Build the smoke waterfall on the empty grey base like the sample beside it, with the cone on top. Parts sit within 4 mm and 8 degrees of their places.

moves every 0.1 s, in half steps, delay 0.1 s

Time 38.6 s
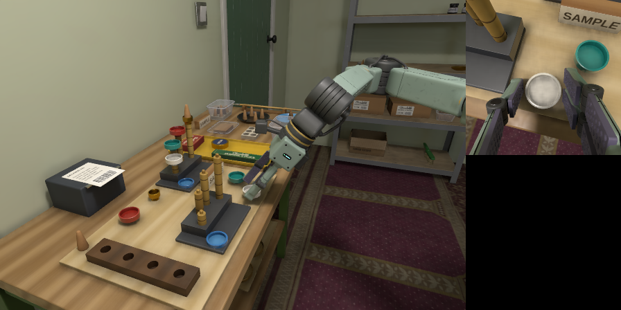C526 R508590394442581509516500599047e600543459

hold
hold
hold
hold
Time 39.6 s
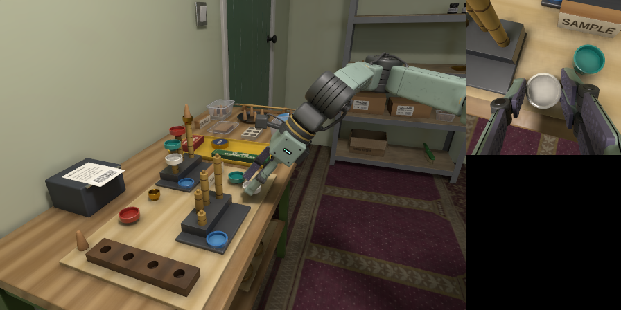C526 R508584393442581509516500599041e599539458

R484400478500512500500
R475402469500520500500
R466414458500528500500
R459432449502532501500
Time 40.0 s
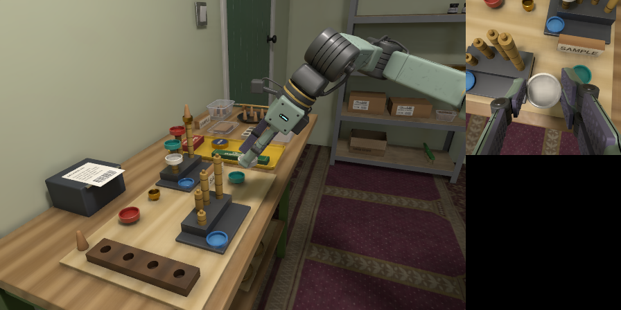C526 R504564389444581515527500596041e588526450

R455454443502534501500
R456476441500534500500
R454496440500536500500
R455510443502536501500
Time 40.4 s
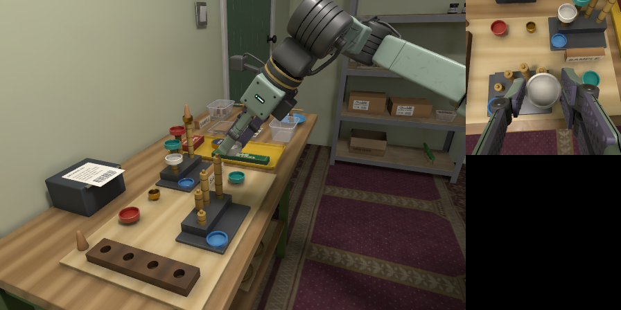C526 R495555377450582529549500587041e571517434

R453528442501536503500
R455544443499534502500
R462564451499530502500
R470574462500524500500
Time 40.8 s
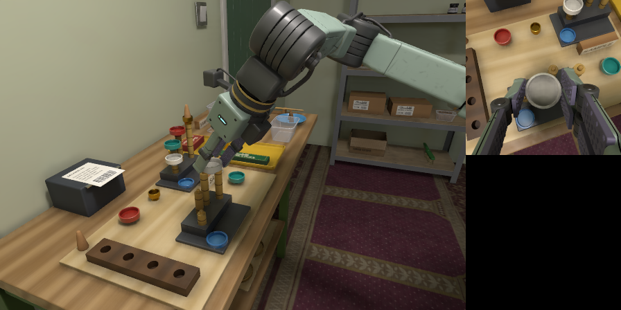C526 R486562366458581541569500572041e558518416

R482568477500514500500
R492548489
R499524497499500502500
hold
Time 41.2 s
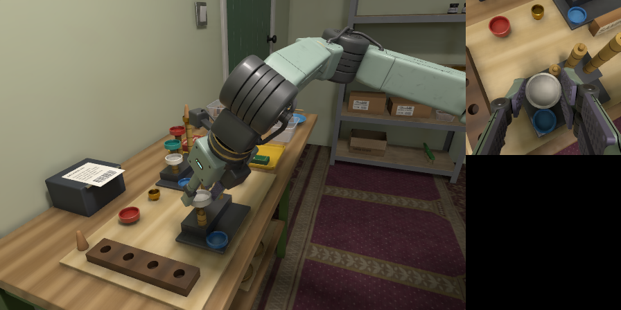C526 R482574361462581544576500565041e553524411

hold
hold
R499502502
R499506502
R500510500
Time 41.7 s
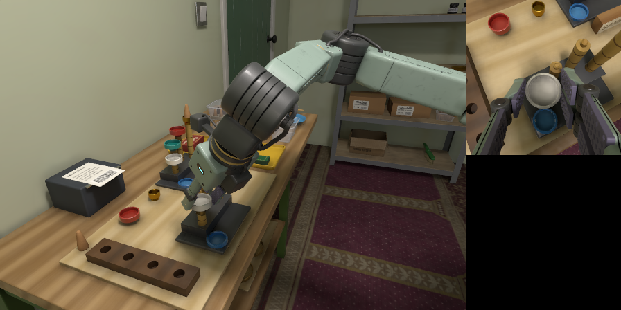C526 R482575361462581544576500565041e553524411

R500510500
R500508500
R500508500
R500506500
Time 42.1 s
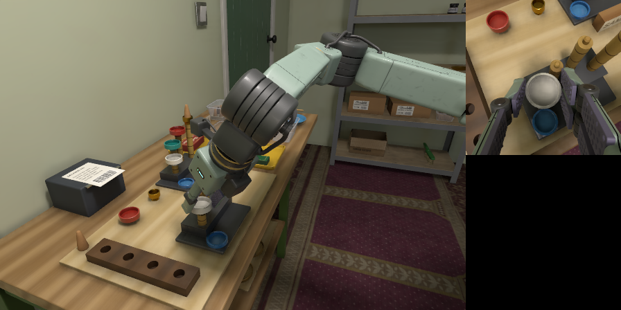C526 R482577361462581544576500566041e553525411

R500504500
R500502500500500500510
R500500500500500500508
R500500500
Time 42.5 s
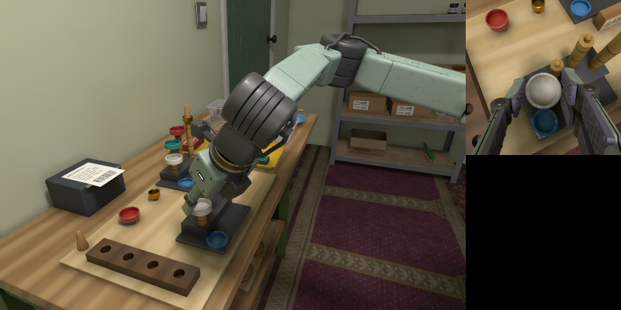C526 R482577361462581544576500566045e553525411

hold
hold
hold
R500478500
R501454503
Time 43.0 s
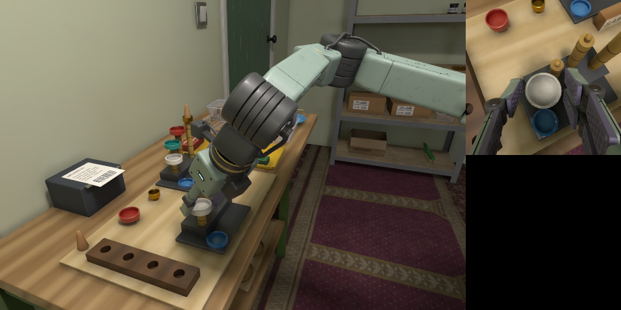C526 R482576361462581544576500566049e553524411

R505426516500492500500
R511416535500482500505
R519420555500474500500e552468570
R522438566500468500500e561482583
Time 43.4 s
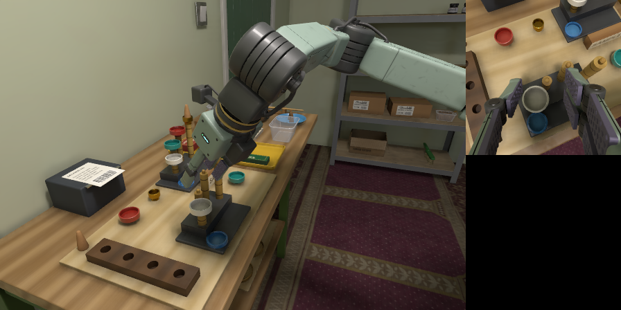C526 R485561368457581540568500573054e560517419

R523456573502464501500
R525470574502462501500
R524486571500464500500
R525494574500464500500
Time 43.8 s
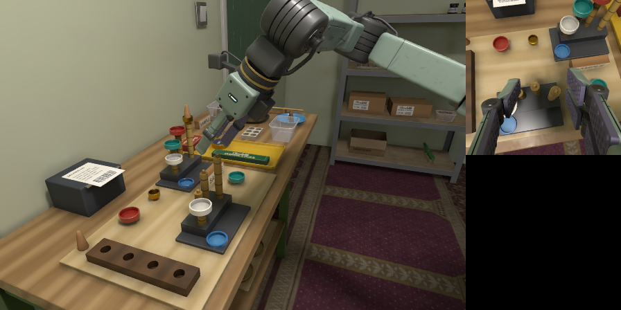C526 R490554382448581528547500588054e575517437

R524506571500464500500
R526516572500464500500
R524532571500464500500
R524546571500464500500
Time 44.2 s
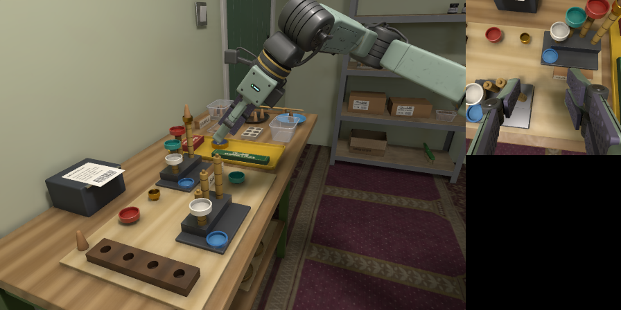C526 R495557397442580513522500597054e592526453

R523566564500466500500
R520584557500472500500
R515596541500478500500
R510596525501486498500
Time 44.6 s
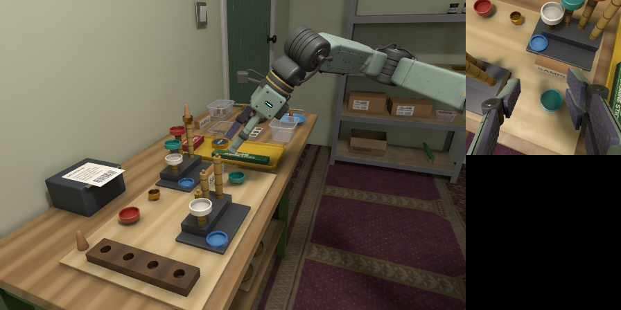C526 R499572409440580501502500600054e607541461

R505576512
R502554505500498500500
R502526501
R502510501
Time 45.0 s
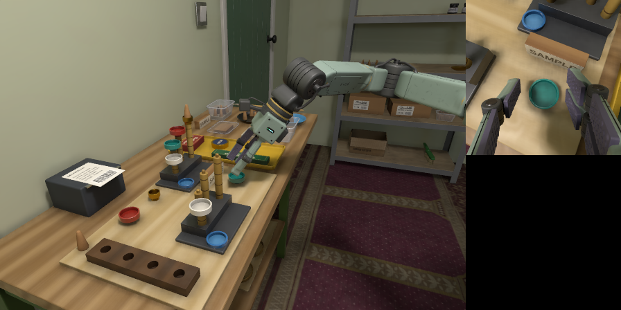C526 R500584410440580499498500600054e610548462

hold
hold
R499512502
R499526502500500500493
R500528500
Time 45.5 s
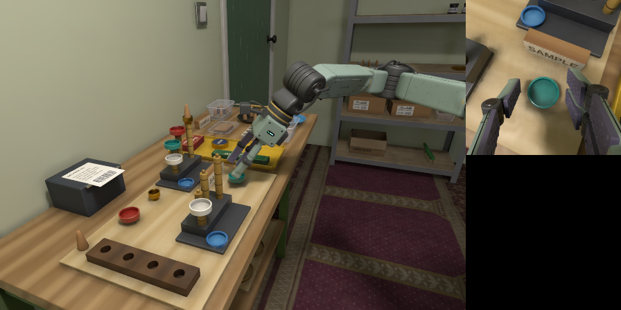C526 R500587411440580499499500600053e610549462

R501522498
R500512500
hold
hold
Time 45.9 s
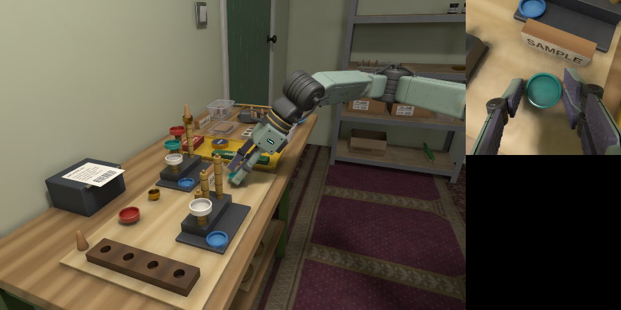C526 R500590411440580499499500600047e610551462

R500500500500500500490
hold
hold
hold
hold
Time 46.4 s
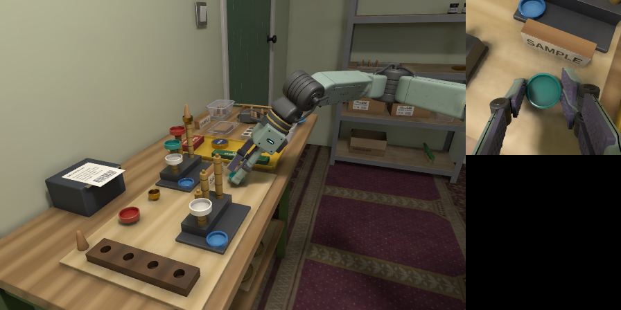C526 R500590411440580499499500600041e610551462

R500500500500500500495
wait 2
R500476500
R499450497500498500500
R493420487500492500500
R488406476500484500500
